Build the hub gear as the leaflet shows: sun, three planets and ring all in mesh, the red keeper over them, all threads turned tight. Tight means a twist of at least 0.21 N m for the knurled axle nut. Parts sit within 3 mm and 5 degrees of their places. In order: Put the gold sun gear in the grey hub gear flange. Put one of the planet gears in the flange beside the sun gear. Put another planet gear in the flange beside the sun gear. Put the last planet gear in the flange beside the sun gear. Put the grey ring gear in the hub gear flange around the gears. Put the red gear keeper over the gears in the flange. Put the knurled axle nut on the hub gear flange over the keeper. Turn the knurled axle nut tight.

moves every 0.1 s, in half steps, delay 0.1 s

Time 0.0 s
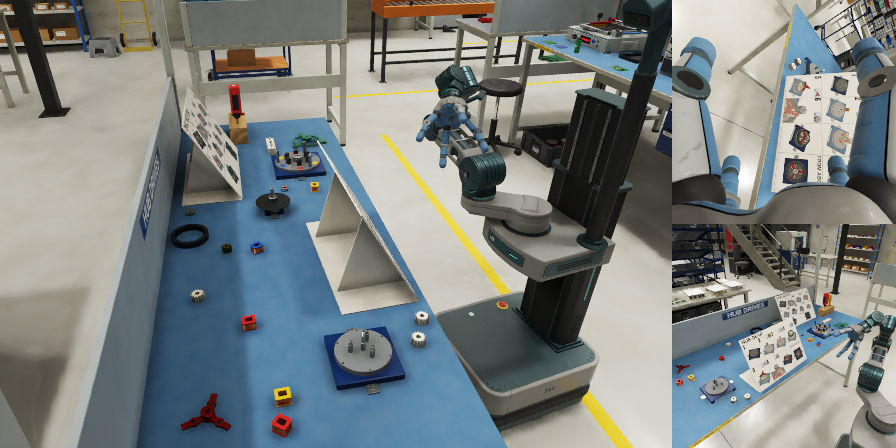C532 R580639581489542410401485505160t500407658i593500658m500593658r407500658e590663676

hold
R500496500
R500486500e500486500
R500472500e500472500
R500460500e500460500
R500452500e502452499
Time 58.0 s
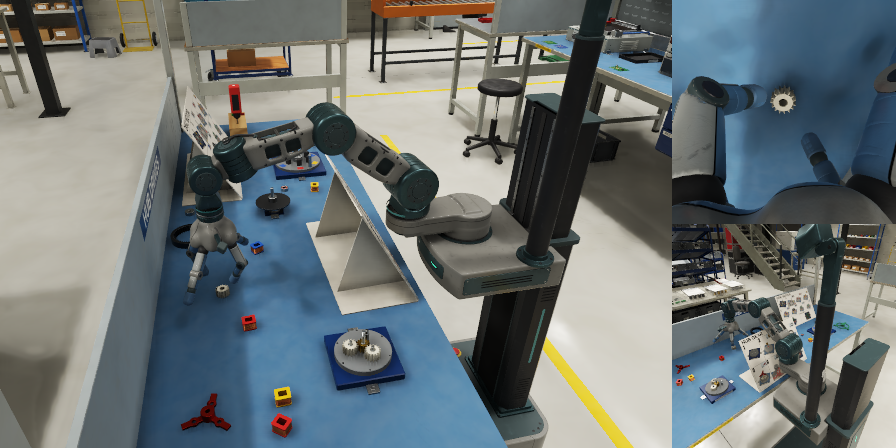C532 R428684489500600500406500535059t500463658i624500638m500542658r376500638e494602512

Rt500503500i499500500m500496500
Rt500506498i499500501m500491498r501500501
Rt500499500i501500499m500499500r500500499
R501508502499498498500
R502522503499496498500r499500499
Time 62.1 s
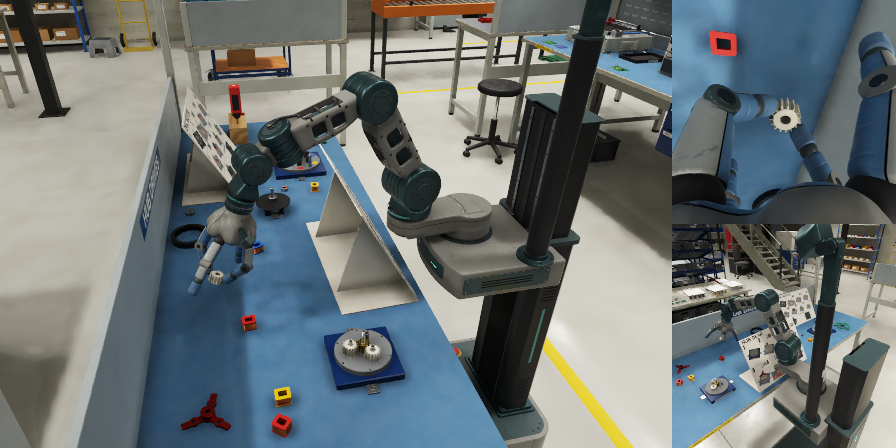C532 R433669470463591482411471536027t500477657i598500656m500522657r402500656e515585513

R539470441477500529500t500506498m500490496
R545470436475500527500t500507497m500488495
R554470432471500525500t500506498m500490496
R563470430471500521500t500507497m500488495
R572472432472498513500t500509497m500486494
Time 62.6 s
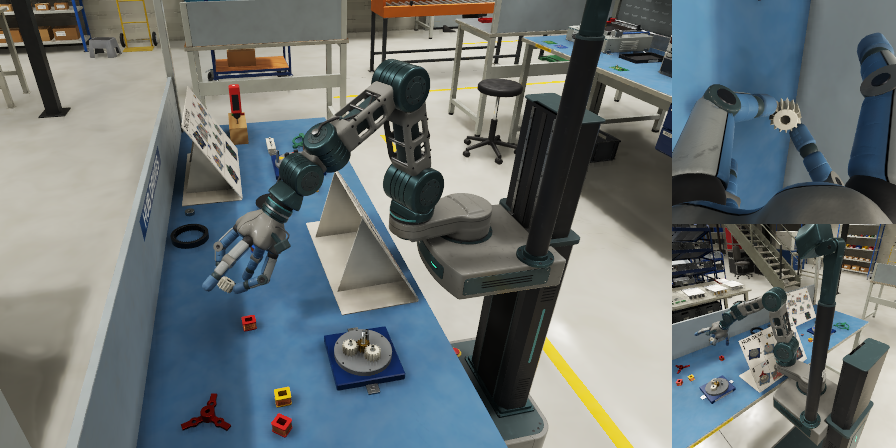C532 R445660452442572463421459546027t500477657i597500656m500522657r402500656e532579514

R580474433476498505500t500510496m500484493
R589478442480496497500t500512495m500482491
R594480450483496490500t500513494m500479489
R601484462490498485500t500514493m500477488
R604488470494498482500
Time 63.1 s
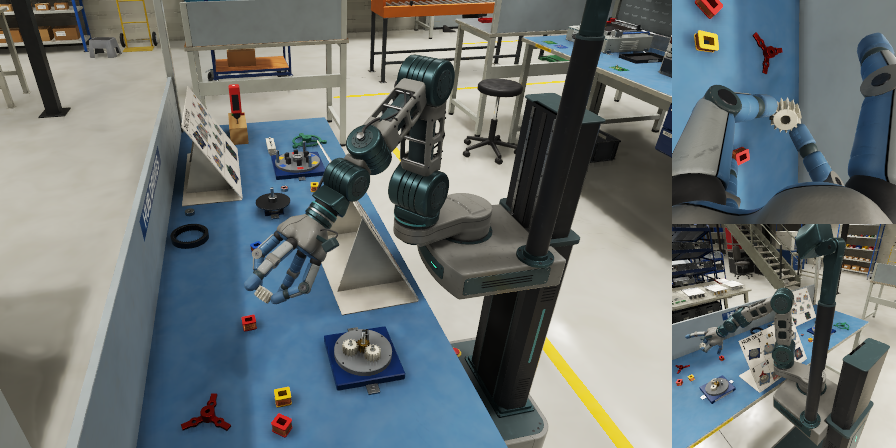C532 R468654437443564449420469551026t500477657i597500656m500522657r402500656e545577517

R605492482501498474500
R602494491510498469500
R595498499517500466500
R586500503523500467500
R577504509524500468500
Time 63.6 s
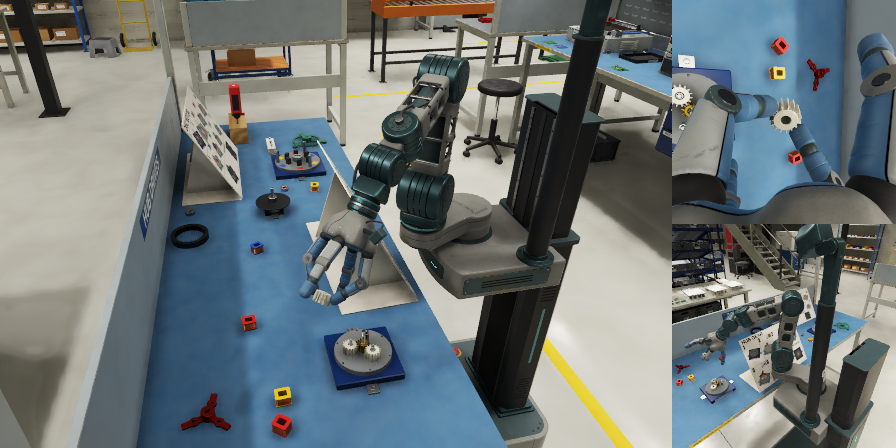C532 R495653434461579453414487550025t500478656i597500656m500522657r402500656e556578522

R573506512525502470500
R569508514528502470500
R565510515531502471500
R560512519530502474500
R560518521531502475500
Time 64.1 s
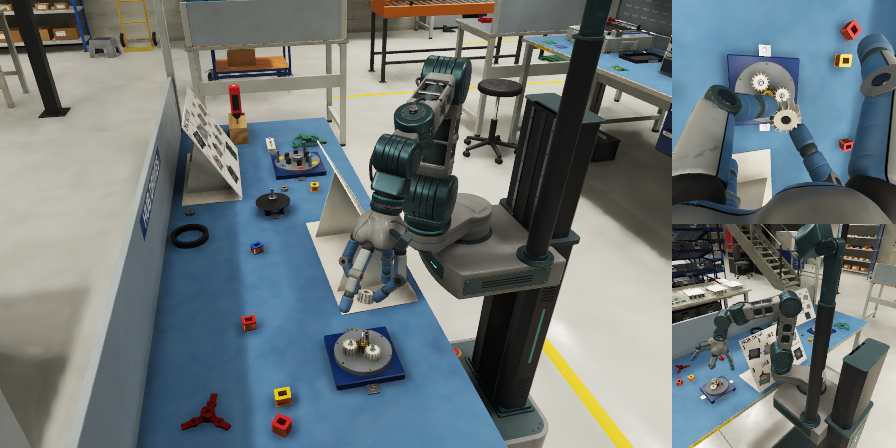C532 R514655438483595475413498550025t500478656i597500656m500522657r402500656e556578518

R556526527533502477500
R544536527531502478500
R504550519523500484500
R460560509511500492500
R438554500505500497500t500511495m500480490
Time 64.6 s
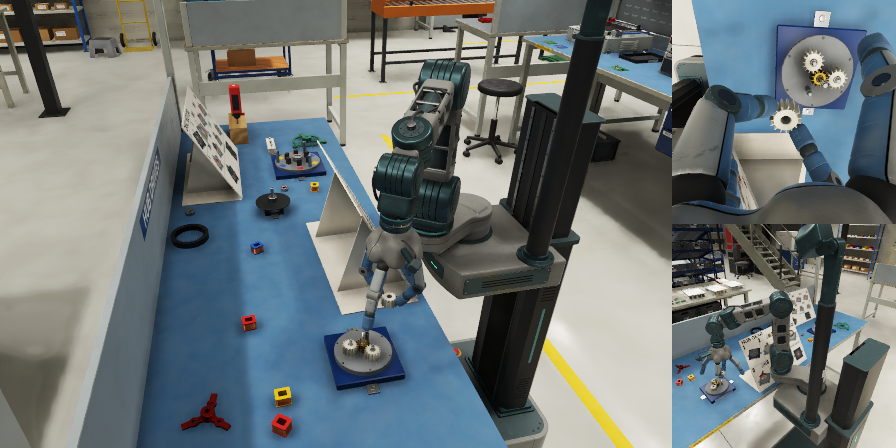C532 R523665444499600499414500550025t500478656i597500656m500522657r402500656e553577508

R443538496t500509496i499500500m500482491r501500500
R467518494t500511495m500480490
Rt500513494m500478488
R498500501t500511495m500480490
Rt500507498m500487494
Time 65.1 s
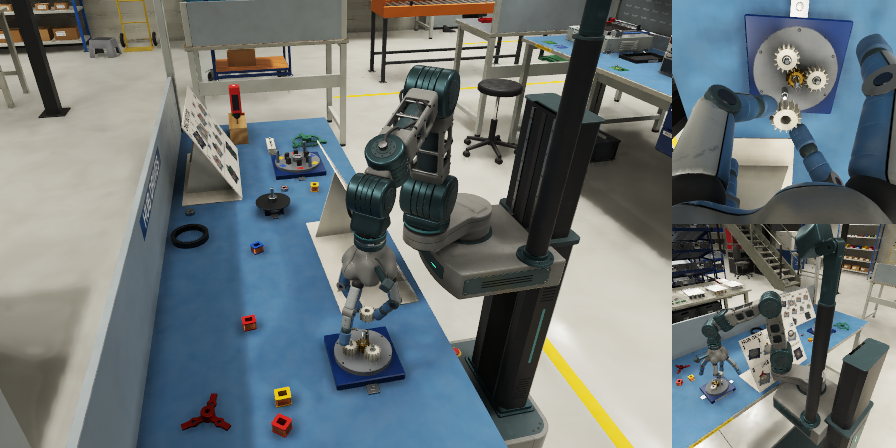C532 R513672443500600500414500550025t500477656i596500656m500522657r403500656e546578501

Rt500505498m500489495
R500506500
R500518500m500490495
R500528500i501500500
R500530500500502500500
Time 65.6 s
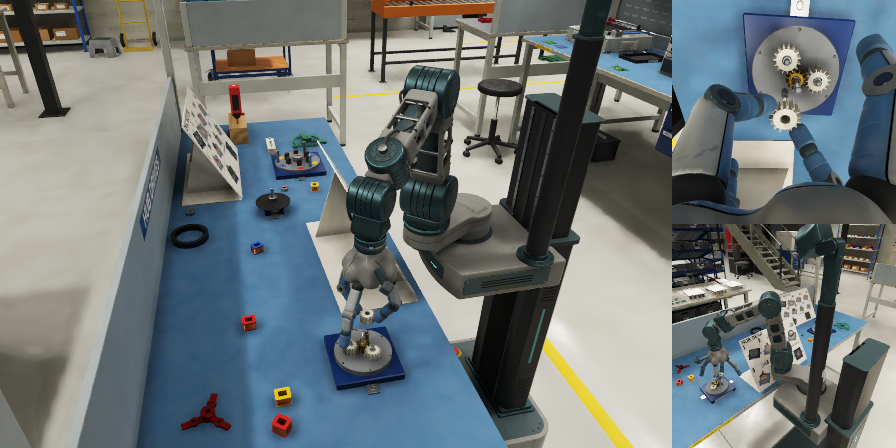C532 R513674443500600500414500550027t500476657i596500656m500522657r403500656e546578500

R501530502
R501526502
R500522500498500501500
R500520500
R500520500
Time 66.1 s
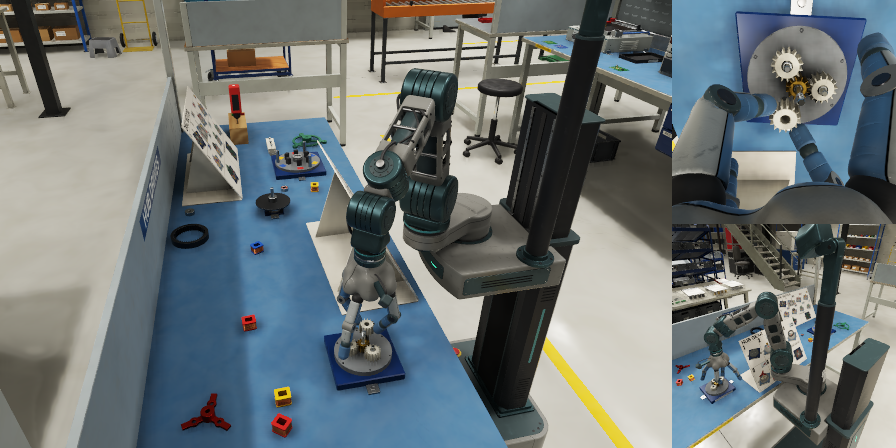C532 R513681443500600499414500551027t500476657i597500656m500522657r403500656e544579497

R500522500
R500522500
R500522500
R500516500
hold
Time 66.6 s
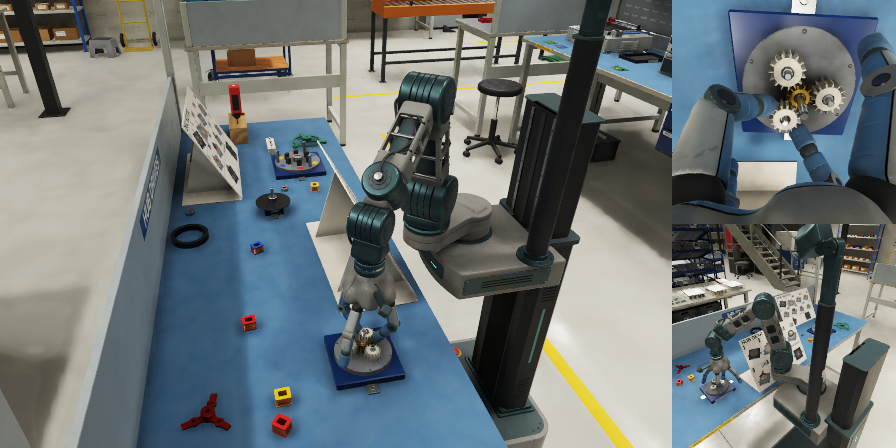C532 R513687443500600500414500551027t500476657i597500656m500522657r403500656e543580495

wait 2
Rm500490496
Rt500496502i499500500m500501501
Rt500476507i498500501m500527507r501500501
Rt500450506i497500501m500546506r503500501
Rt500442498i497500501m500554501
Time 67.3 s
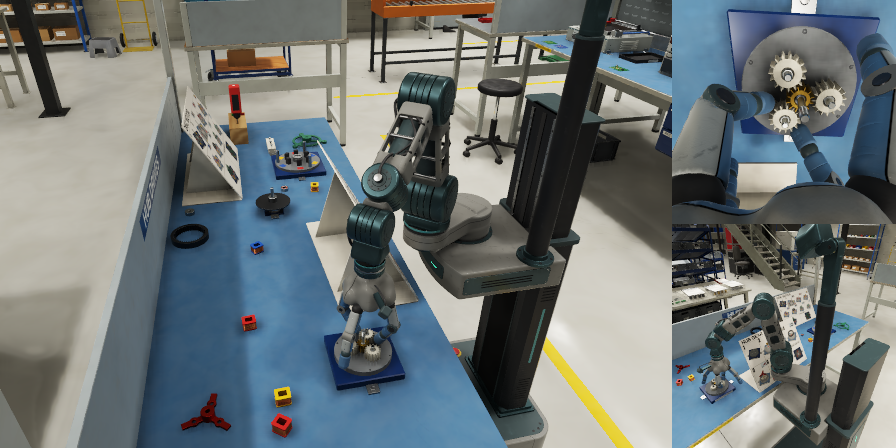C532 R513688443500600499414500551040t500469660i597500656m500528660r403500656e543580494

Rt500463496i498500501m500546495
Rt500478494m500530494
Rt500490497
Rm500507497
R498494501t500504499i493500500m500497498r507500500
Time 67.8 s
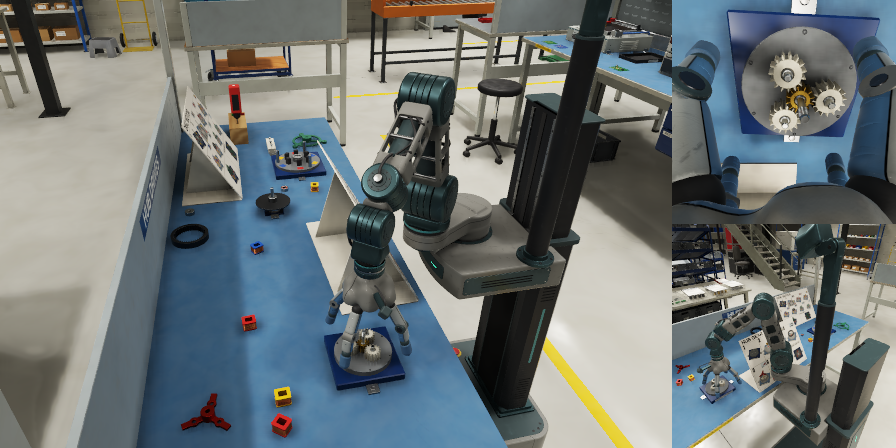C532 R513688443500600499414500551160t500409658i594500657m500590659r406500657e543580494

R498466501t500511499i487500500m500490499r513500500
R496434501t500511500i488500500m500489500r512500500
R476418497492500506500t500512500i489500500m500488500r512500500
R449422494485500513500t500512500i489500500m500488500r512500500e506492550
R428440499480498520500t500511500i489500500m500489500r512500500
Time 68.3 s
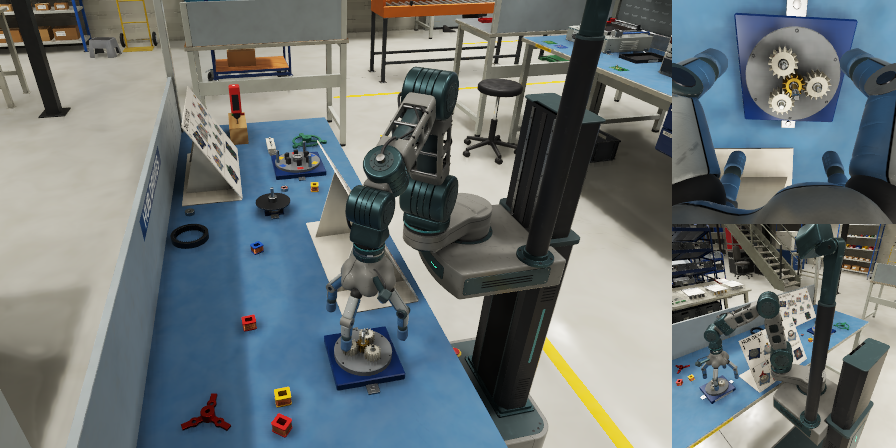C532 R511676443498600497414500551140t500421658i580500658m500580658r420500658e545578500

R419458506476498525500t500511500i489500500m500489500r512500500
R415470512474500529500t500512500i489500500m500488500r512500500
R414478514473500531500t500512500i489500500m500489500r512500500
R414482520476500532500t500512500i489500500m500489500r512500500
R413484523478500535500t500512500i489500500m500488500r512500500
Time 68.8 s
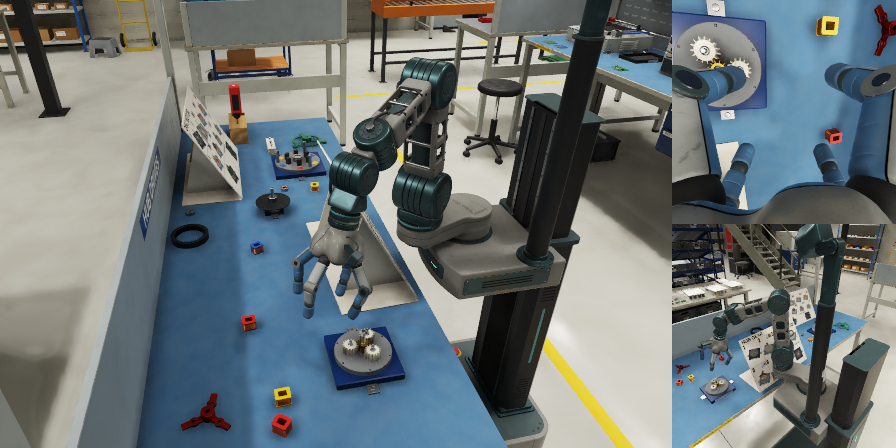C532 R490665444476594476414492551103t500440658i563500658m500563658r439500658e546577513

R409486528481500536500t500512500i488500500m500488500r512500500
R407486532482502537500t500512500i488500500m500488500r512500500
R402488538487504536500t500505500i488500500m500488500r511500500
R401490544490504537500t500505500i494500500m500494500r506500500
R402494548494504533500i494500500m500494500r504500500
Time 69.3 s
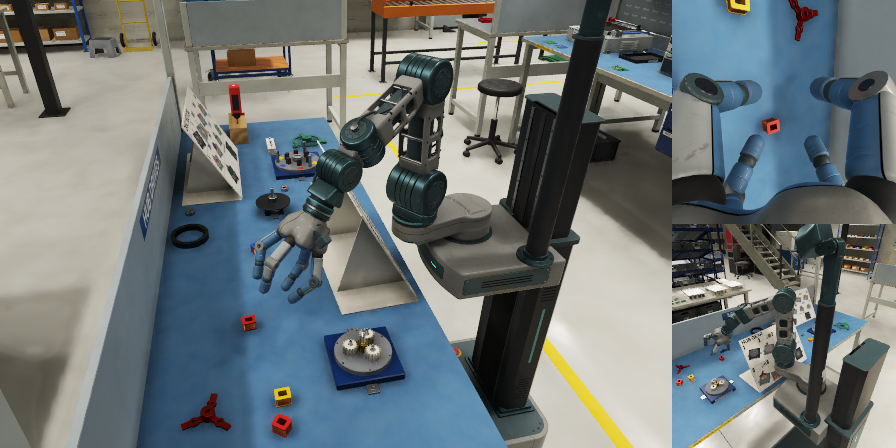C532 R465661451449577462420474554068t500458658i546500658m500545658r456500658e545577520

R402496552500504527500t500503499i496500499m500496499r504500499
R404496559505504521500t500507498i489500497m500489497r510500497
R405498563510504515500t500501500i498500500m500499500r501500500
R410500569511506509500t500498501r498500501
R415500573513506508500
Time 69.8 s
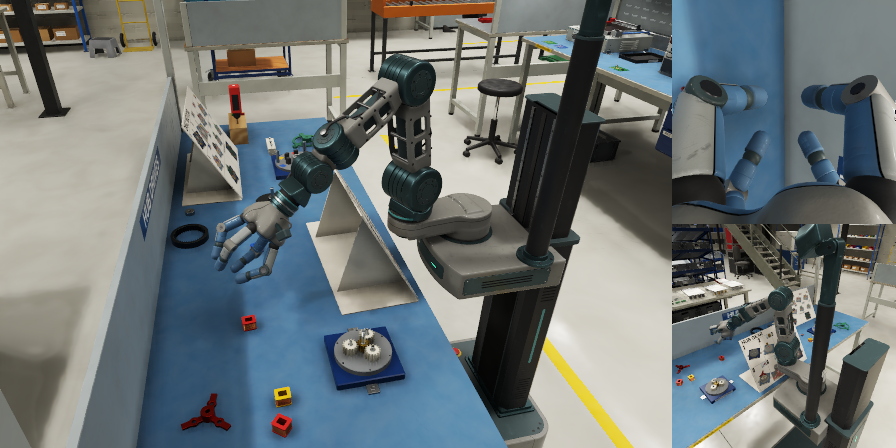C532 R441659463433565464429458556053t500464656i537500656m500536656r465500656e534578520

R421502579515506507500
R424504583513506505500
R430506587517506503500r499500500
R435508591521508502500
R440508592523508498500
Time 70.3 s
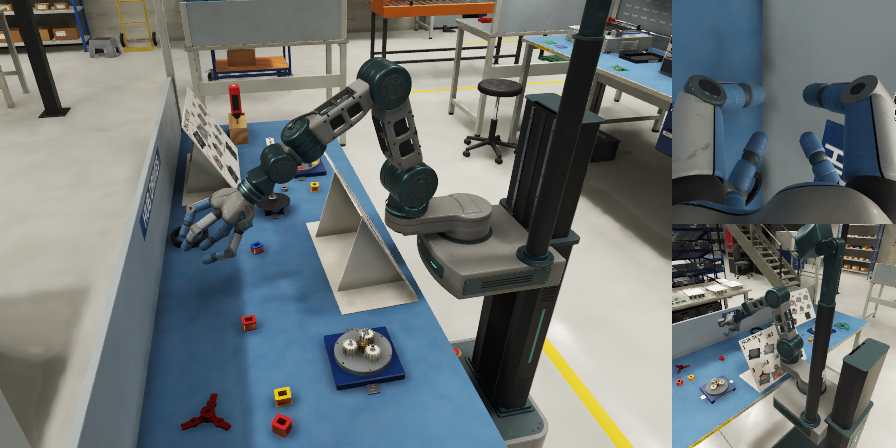C532 R417660486428565477435446553059t500461658i539500658m500539658r461500658e523581524

R444510594525508497500
R449512600525510494500
R453516600527510493500
R459518601527510490500
R464520602526510489500
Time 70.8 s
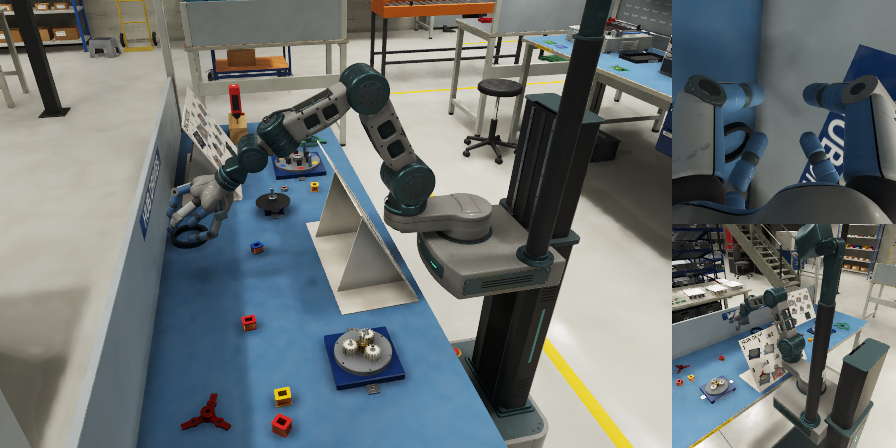C532 R403663513430571498436437544059t500461658i539500658m500539658r461500658e512585527

R468524604525510487500
R473530603522508487500
R479538601520508486500
R487542595517506486500
R496548574512504489500
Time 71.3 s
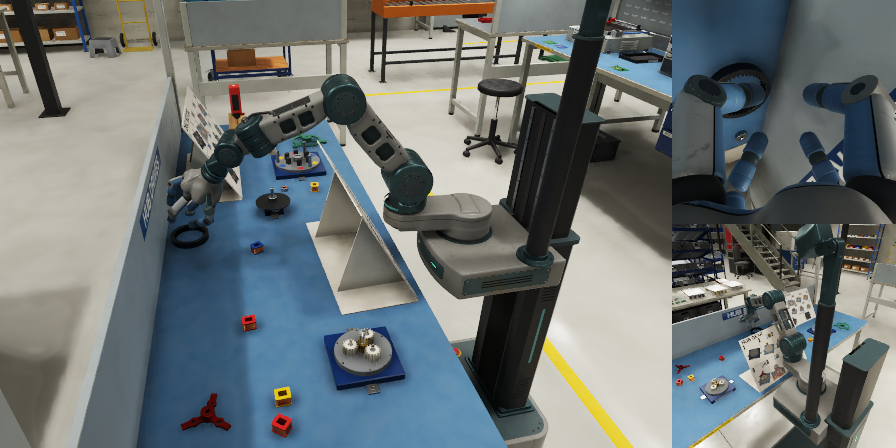C532 R395671540440577519431437536059t500461658i539500658m500539658r461500658e500592531

R502548548507504495500
R503530522
hold
R502500499500500500500
hold
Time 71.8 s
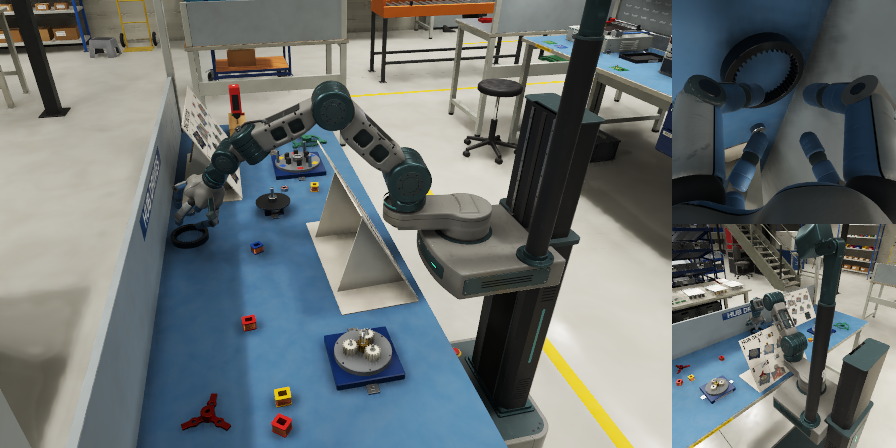C532 R395680552444579525429438534059t500461658i539500658m500539658r461500658e496597534

hold
hold
R478514511
R461528521
R467536519
R487530507
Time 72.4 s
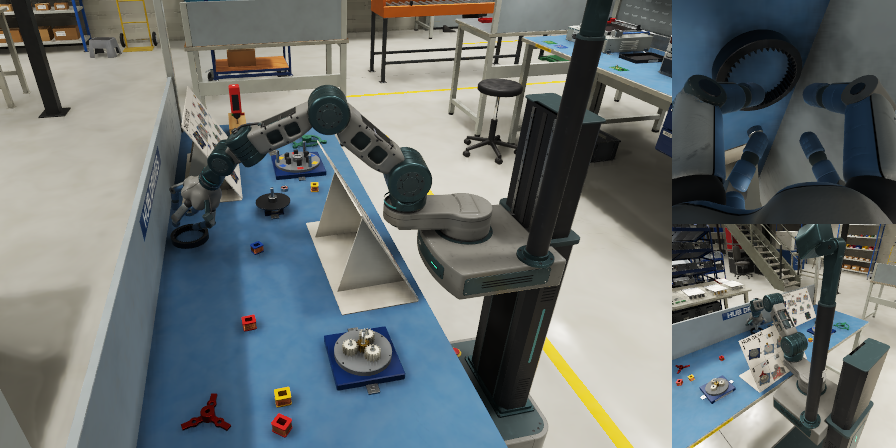C532 R391683554444579525428439534059t500461658i539500658m500539658r461500658e492601535

R500522500
R503518500
R513510498499500498500
R525504494499500496500
R536500489499500496500
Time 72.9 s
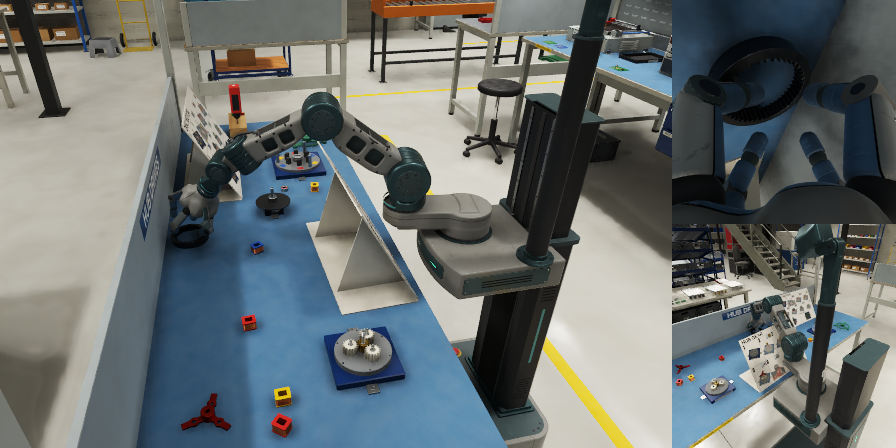C532 R390689554444579525429439534059t500461658i539500658m500539658r461500658e490603536

R545502487498500494500
R556504485497500492500
R562506483496500491500t500495501
R562506483496500491500t500494501
R562506483496500491500t500493501
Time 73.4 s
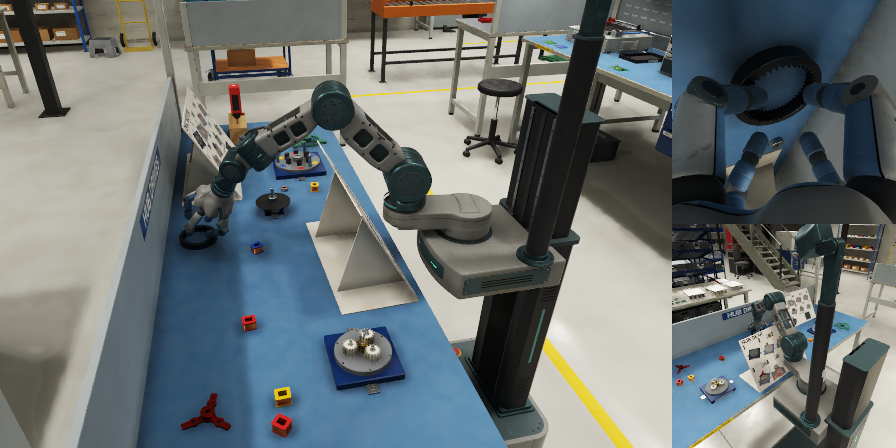C532 R403688551448582524426443535055t500465657i539500658m500539658r461500658e496596535

R558506485497500492500t500493501
R554506486497500492500t500493502
R543506489497500492500t500493502
R533504491t500493502
R517488496499500496500t500493501
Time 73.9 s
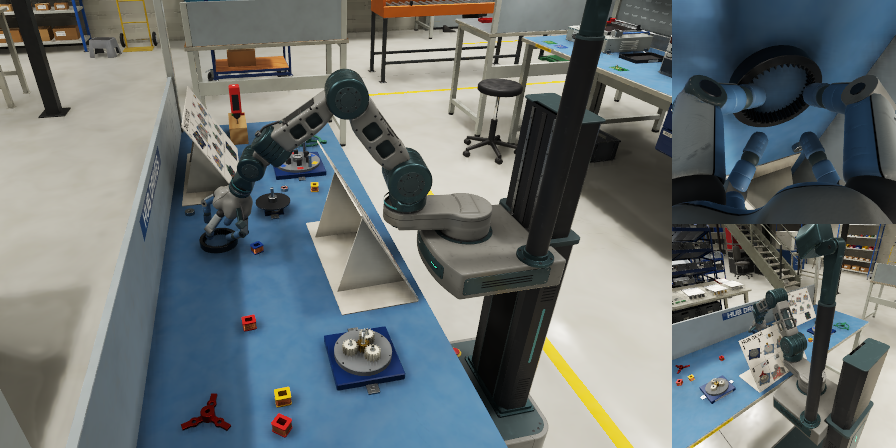C532 R416689548453586521422449537058t500462657i539500658m500539658r461500658e504589534

R502470499499498496500t500493501
R494462502497496490500t500497500
R494468502496492481500t500503500
R494478499493490473500t500505499
R494488499491486470500t500497499i508500500m500508500r493500500
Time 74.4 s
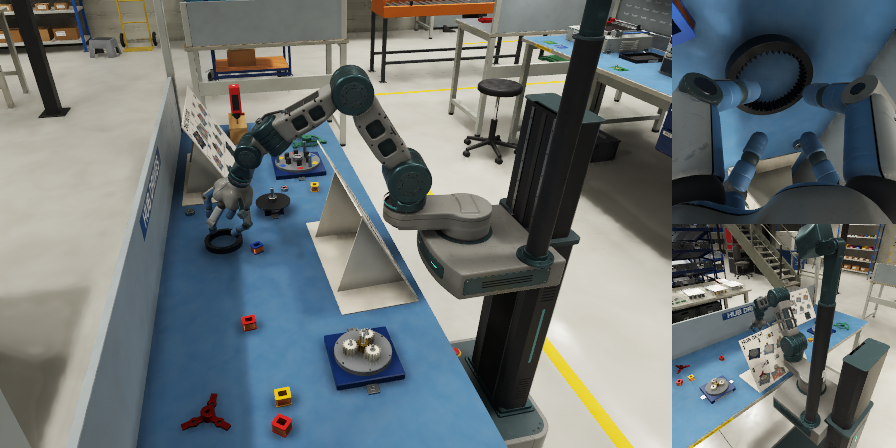C532 R418682547460590518417456535064t500456658i539500658m500539658r461500658e506588535

R494496499490486468500t500492500i511500500m500511500r489500500
R496502501488486467500t500496500i505500500m500505500r495500500
R494506499488484467500t500488500i513500500m500513500r487500500
R494512499488484469500t500495500i506500500m500505500r494500500
R497520500490488475500t500485500i516500500m500516500r484500500
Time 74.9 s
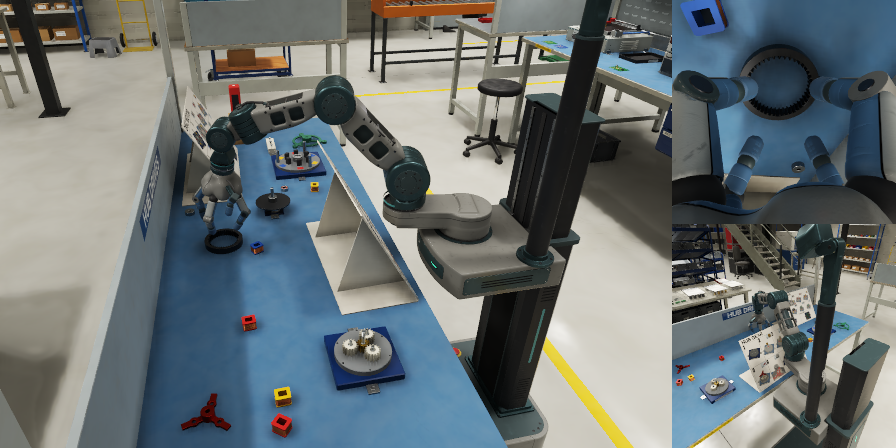C532 R418681546487599506405486526080t500450658i549500658m500549658r451500658e495596540

R497526500492492481500t500482500i518500500m500519500r482500500
R499518498
hold
hold
hold
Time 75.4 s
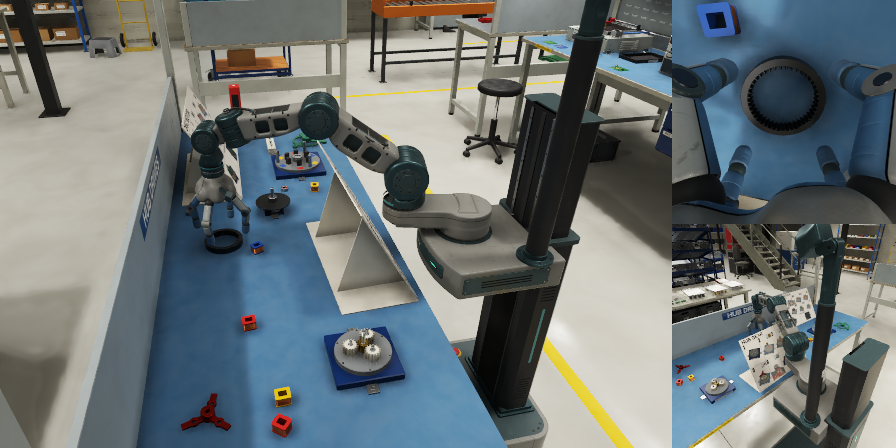C532 R417686546500600500402500520122t500429658i570500658m500570658r430500658e488606543

hold
R500514500
R502526499
R502532499
R502530499
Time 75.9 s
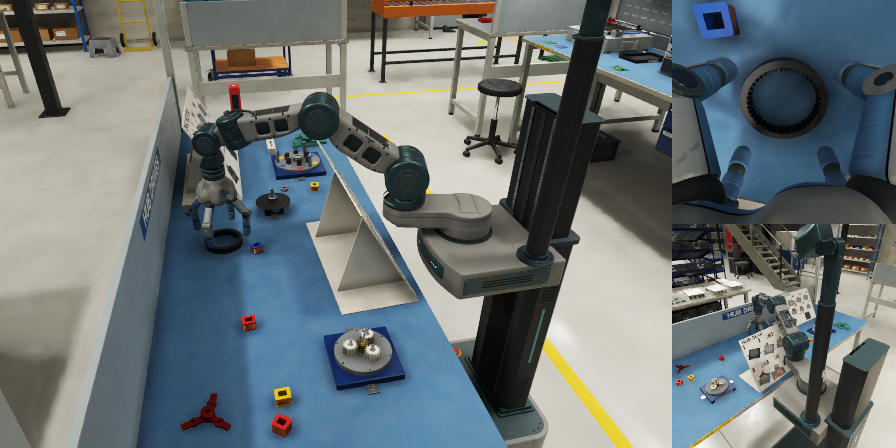C532 R418688546500600500402500520124t500428658i571500658m500572658r429500658e488606543

R502530499
R499530498
R500518500
R500506500
hold
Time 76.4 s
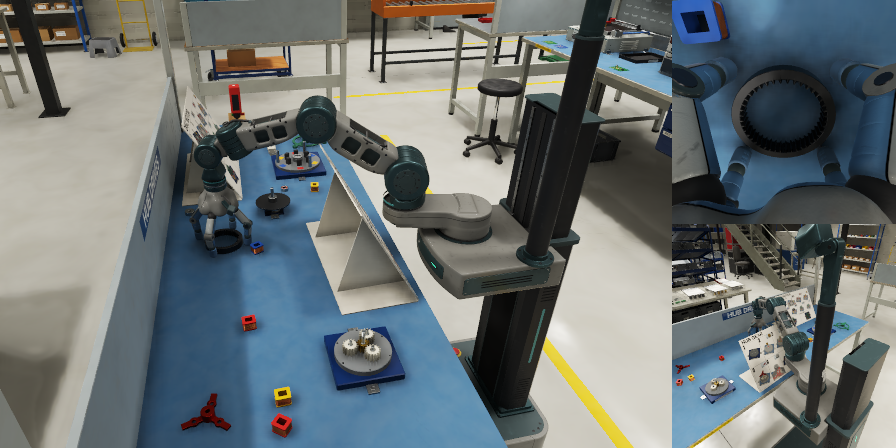C532 R418696546500600500402500520124t500428658i571500658m500572658r429500658e486608543

Rt500504500i496500500m500496500r504500500
hold
Rt500504500r504500500
Rt500505500i496500500m500496500r504500500
Ri496500500m500496500r504500500
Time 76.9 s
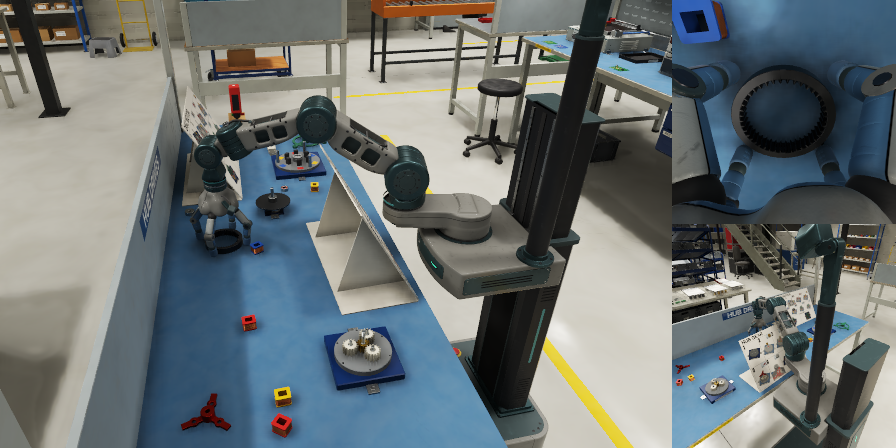C532 R418696546500600500402500520117t500432658i567500658m500568658r433500658e486608543

Rt500505500i496500500m500496500r504500500
Rt500505500i496500500m500496500r504500500
Rt500505500i496500500m500496500r504500500
Rt500499500i496500500m500496500r504500500
Rt500499500i496500500m500496500r504500500
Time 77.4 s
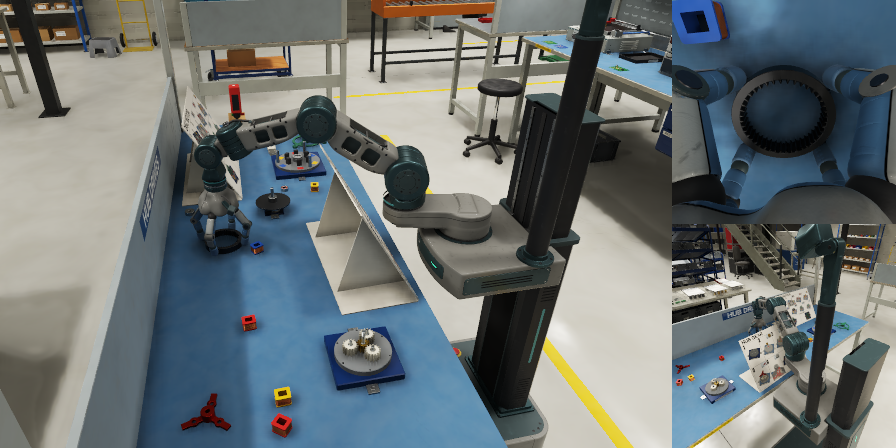C532 R418696546500600500402500520105t500439658i562500658m500563658r438500658e486608543

Ri501500500m500496500r499500500
Rt500501500i499500500m500499500r501500500
Rt500507499i490500499m500490499r511500499
Rt500514499i479500498m500480498r521500498
Rt500517498i474500496m500474496r526500496
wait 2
R499464496498498501500
R495430486499498506500
R493414463500498517500
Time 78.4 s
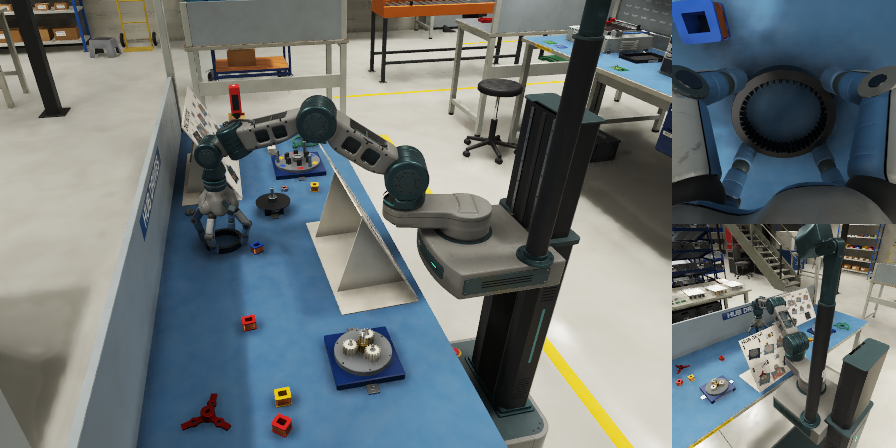C532 R418694545500600499402500520100t500440657i559500658m500559658r440500658e487607543

R495420437499498530500
R497434424500496537500
R503446424498496538500
R507458424495494538500
R510464421493494539500e569456483
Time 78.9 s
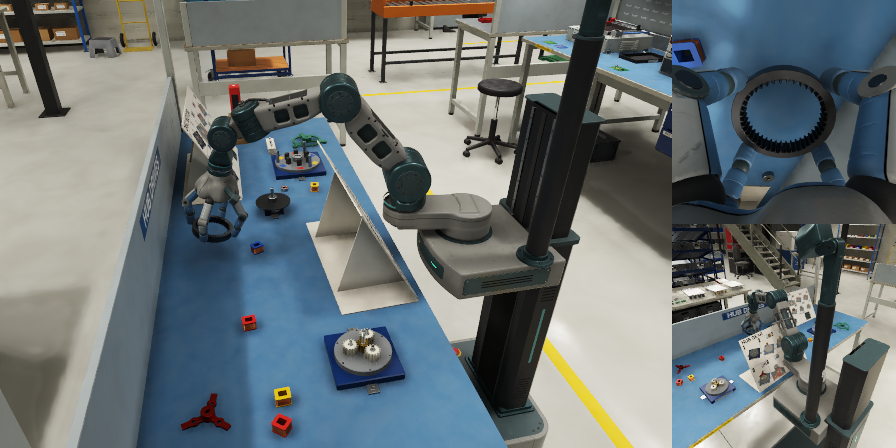C532 R416676530474597498405475517100t500440657i559500658m500559658r440500658e502591536

R514466416492494537500
R518468416490494537500
R524470407487492536500
R528472401487490536500
R533472398486490532500
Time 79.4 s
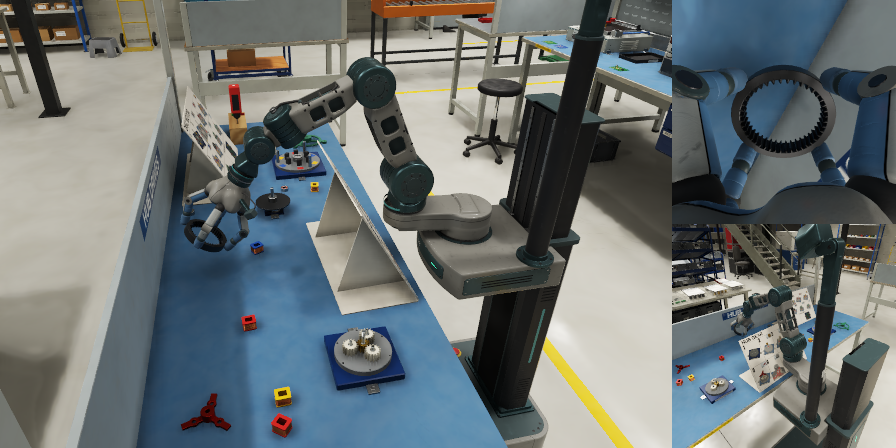C532 R419667508443581489418445516100t500440657i559500658m500559658r440500658e519582531

R540474398486488525500
R547476397486488518500
R551480402488488511500
R559482404490486503500
R564484408492486499500
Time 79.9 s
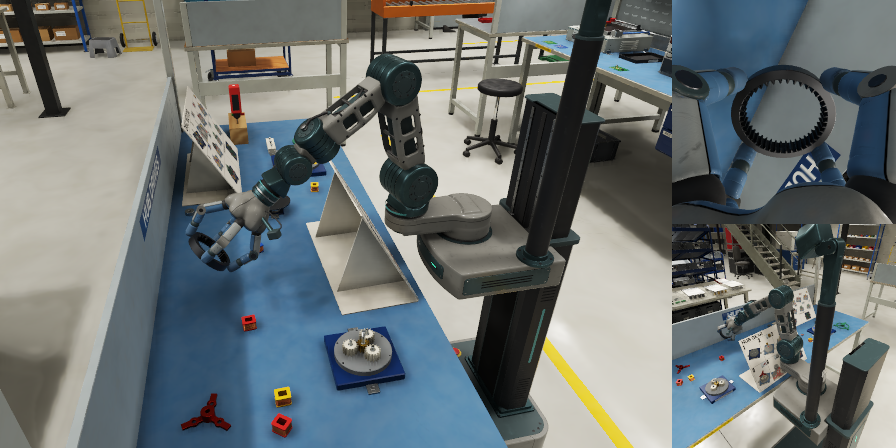C532 R429661480429565473430431516100t500440657i559500658m500559658r440500658e530579524

R573486413490488497500
R580490419492488496500
R584492425496486491500
R589494432500486486500
R592496437505488477500
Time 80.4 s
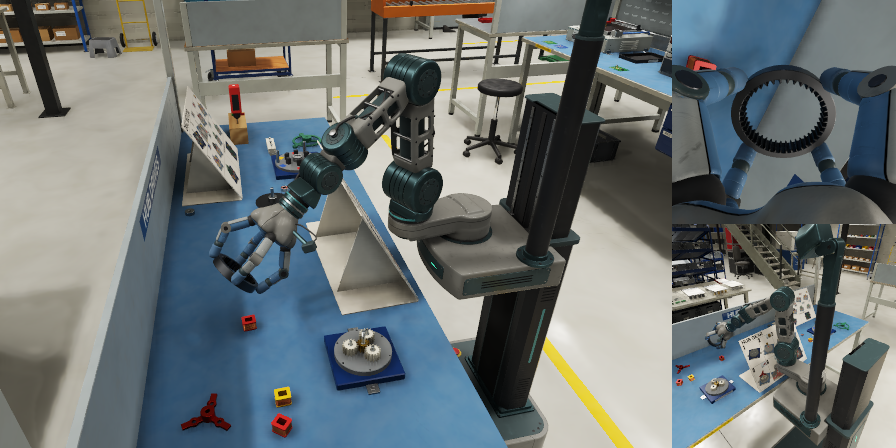C532 R449658457436566461425434512100t500440657i559500658m500559658r440500658e540577521

R596500441511488470500
R593502448514490468500
R590504458518490467500
R587504463521492468500
R583506468524492468500
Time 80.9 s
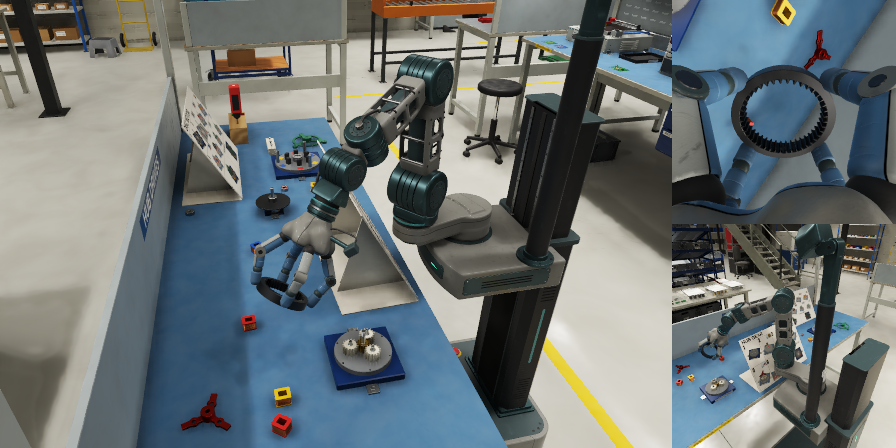C532 R474659443459583463411455499100t500440657i559500658m500559658r440500658e545577517

R579510473524494468500
R577512477527494469500
R578516481528494470500
R578522486529494472500
R576536493529496475500
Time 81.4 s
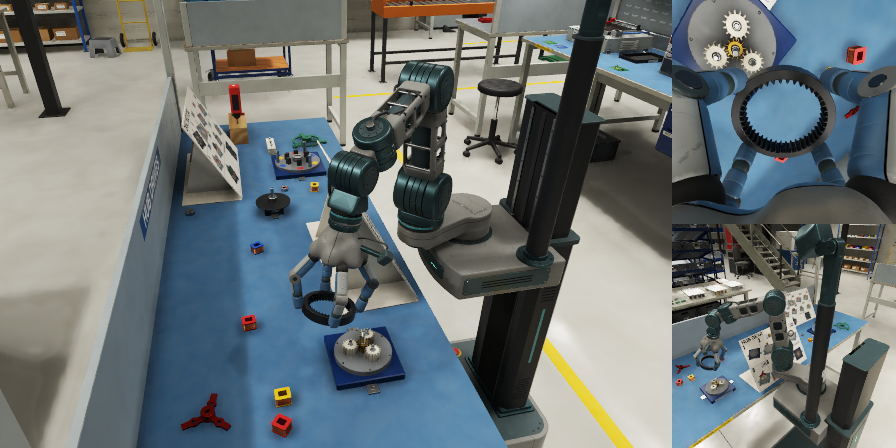C532 R496663436486597482402483486100t500440657i559500658m500559658r440500658e544578506

R570550499527496479500
R546560502515496487500
R518560502507498495500
R502538503
hold
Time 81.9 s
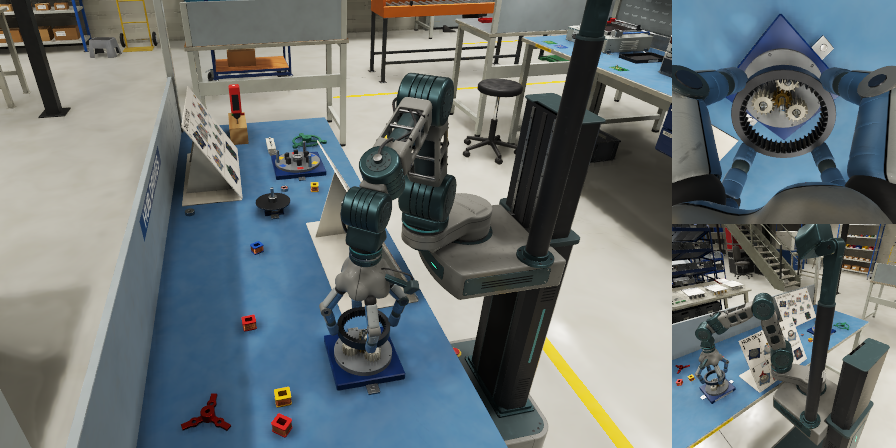C532 R511677436500600500402500482100t500440657i559500658m500559658r440500658e542581494

hold
Ri475501496r525501496
Ri475501496r525501496
R500504500i475501496r525501496
R501514502i475501496r525501496
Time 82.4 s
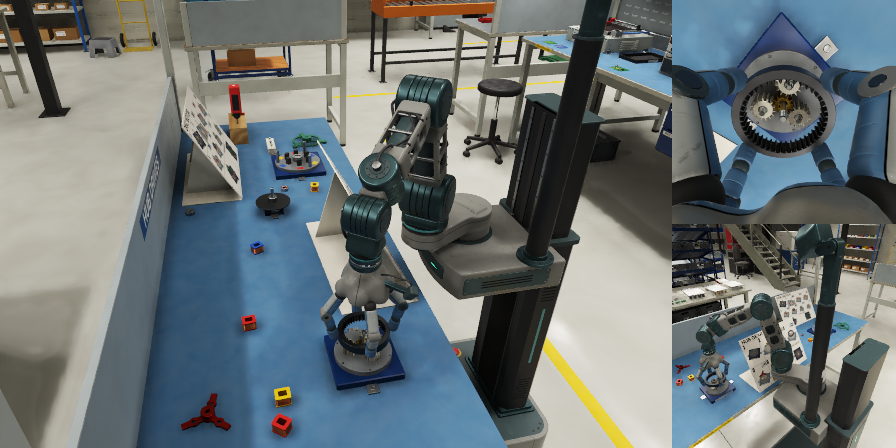C532 R511678436500600500402500482100t500440657i559500658m500559658r440500658e541581493

R500520503500502500500i475501496r525501496
R498518501i475501496r525501496
R500514500i475502496r525502496
R500514500i475502496r525502496
R500514500i475502496r525502496
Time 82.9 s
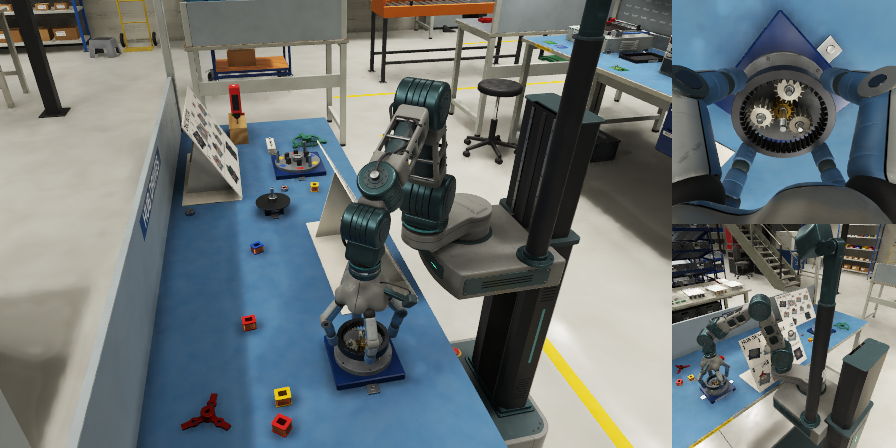C532 R511683436500600500401500483100t500440657i559500658m500559658r440500658e540582491

R501512502i475502496r525502496
R501512502i475502496r525502496
R500512500i475502496r525502496
R500510500i475502496r525502496
Ri475502496r525502496
